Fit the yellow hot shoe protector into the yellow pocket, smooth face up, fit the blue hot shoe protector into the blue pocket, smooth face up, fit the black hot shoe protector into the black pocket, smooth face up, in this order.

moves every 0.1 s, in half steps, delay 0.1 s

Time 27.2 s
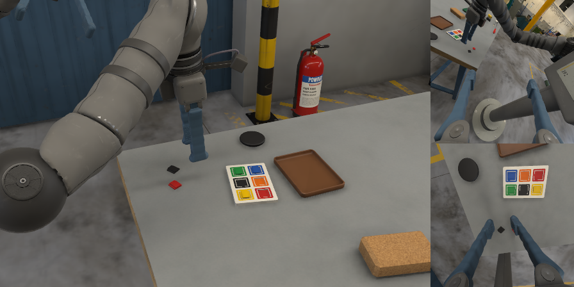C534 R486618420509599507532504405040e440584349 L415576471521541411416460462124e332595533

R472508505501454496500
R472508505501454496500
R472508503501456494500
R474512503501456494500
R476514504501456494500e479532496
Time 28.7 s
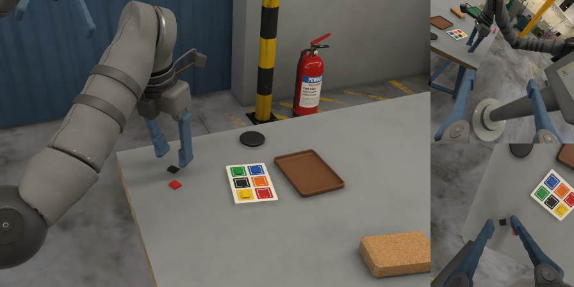C534 R477623421510598515582500443040e433596346 L415576471521541411416460462124e332595533

R503514506500502500482
R506528509
R506536509
R503530506
R500520502
R500514500
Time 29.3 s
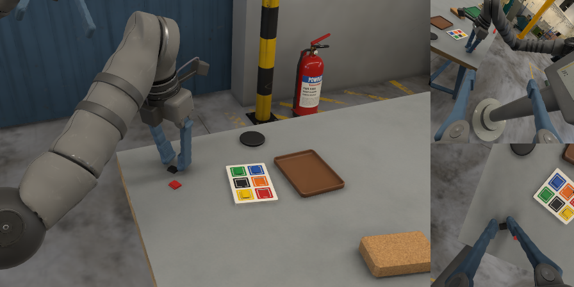C534 R478629423510598515582500442022e431599348 L415576471521541411416460462124e332595533

R500510500
R502508500
hold
R502508500500500500493
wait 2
R502508500500500500504
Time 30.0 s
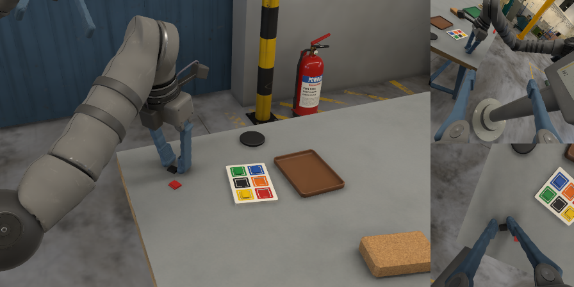C534 R478629422510598515582500443022e431599348 L415576471521541411416460462124e332595533

hold
R500508500
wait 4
R500502500
R500494500
R500486500500502500500
R502478500500504500500e507490503
R511476496500510500500
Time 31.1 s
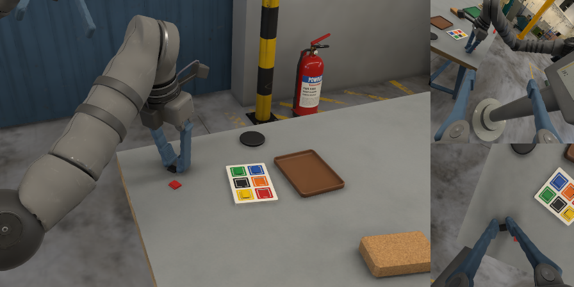C534 R478628422510598515582500442017e431598348 L415576471521541411416460462124e332595533

R525480492500518500500
R542484483500530500500
R553490478500538500500
R559492475500542500500
R561494475500544498500
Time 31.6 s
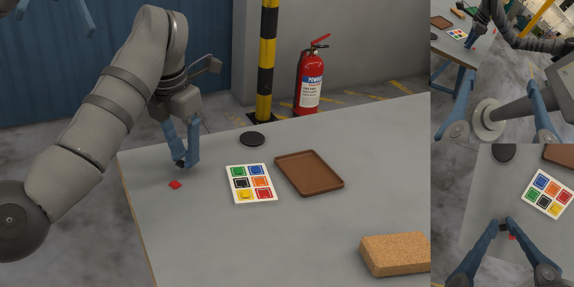C534 R485625420512598513570500428017e434594348 L415576471521541411416460462124e332595533

R563496475500544498500
R562500473500544498500e508486513
R563500475500544498500e509486517
R562502473500544498500
R563502475500544498500
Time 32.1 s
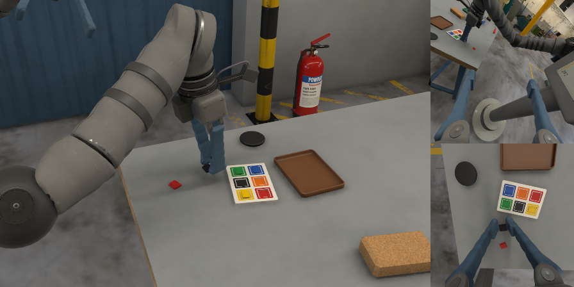C534 R497624415515598508546500411017e436591351 L415576471521541411416460462124e332595533

R561504475500542498500
R551506479500536498500
R542508483500530498500
R528510487500520498500
R519508493500512498500
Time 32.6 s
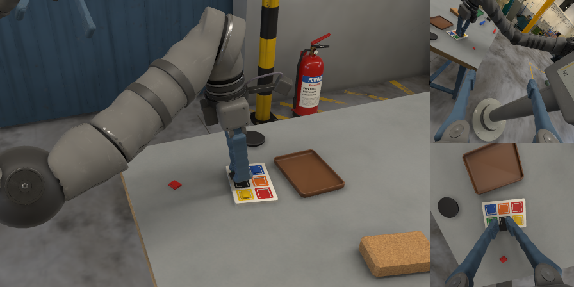C534 R510625409517598503516500401017e439586354 L415576471521541411416460462124e332595533

R510506496
hold
hold
hold
hold
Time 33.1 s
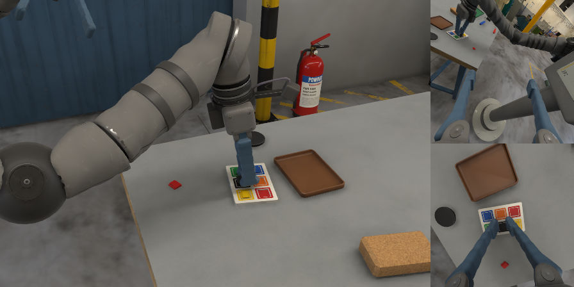C534 R511626409518598502513500401017e439586355 L415576471521541411416460462124e332595533

R500502500
R500504500
R500506498
R498506500
R500506500
R500504500
hold
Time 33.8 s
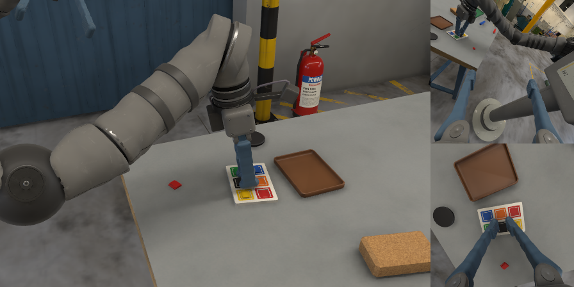C534 R511628409518598502513500401017e439586354 L415576471521541411416460462124e332595533

hold
hold
R500500500500500502510
R500500500500500500505
hold
hold
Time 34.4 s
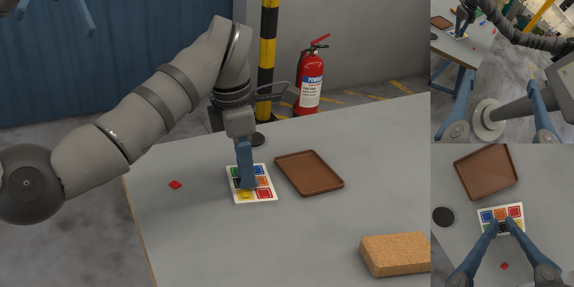C534 R511628409518598502513500401022e439586354 L415576471521541411416460462124e332595533

hold
hold
R500496500
R500488500
R500480500
R498476498
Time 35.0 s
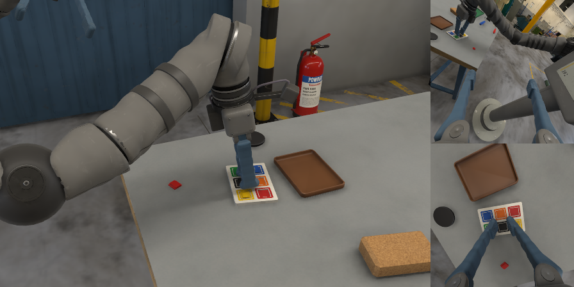C534 R511626409518598502513500401022e439586354 L415576471521541411416460462124e332595533

R496476499500500502518
R494480499
R496486501
R496494501
hold
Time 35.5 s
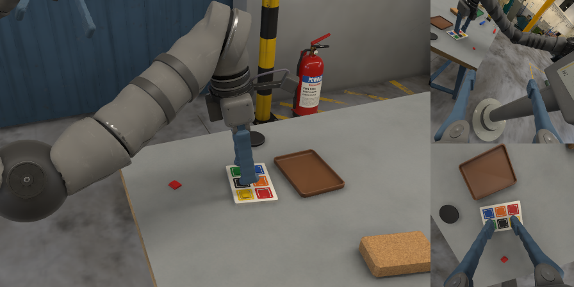C534 R510622409518598502513500401040e440585354 L415576471521541411416460462124e332595533

hold
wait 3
R499480496501500494500
R497460492502500487500
R491438481504500477500
R481430471505500471500e486526442
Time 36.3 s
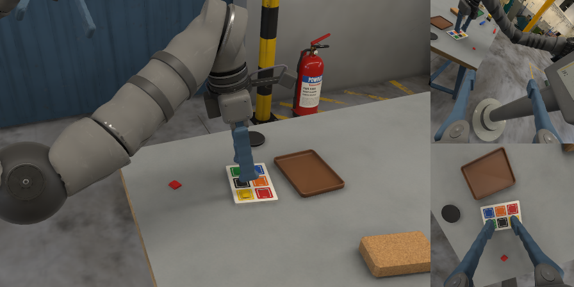C534 R510618408522597503513500401040e439586351 L415576471521541411416460462124e332595533

R472428458504500465500
R467432451503500461500
R462438446503500461500
R459442442505500460500
R457446439505500460500
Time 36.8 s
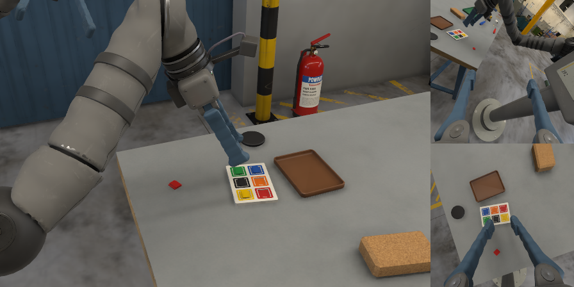C534 R504604399548588506513500401040e434592333 L415576471521541411416460462124e332595533

R456450437505500460500
R460458444504500467500e456520420
R468466455503500473500
R481480473501500484500
R491492485
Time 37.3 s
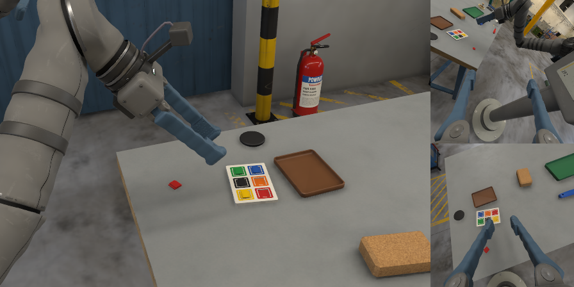C534 R495594387569572509513501401040e426596317 L415576471521541411416460462124e332595533

hold
hold
R500500500
hold
hold
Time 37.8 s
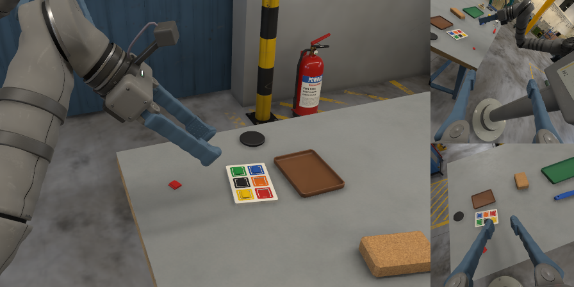C534 R495594386570571509513500401040e425596316 L415576471521541411416460462124e332595533

hold
hold
hold
hold
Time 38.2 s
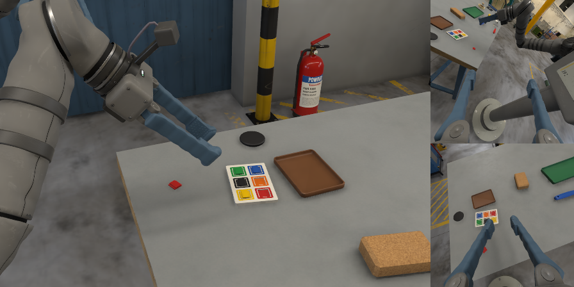C534 R495594386570571509513500401040e425596316 L415576471521541411416460462124e332595533

hold
hold
hold
hold
hold
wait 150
done
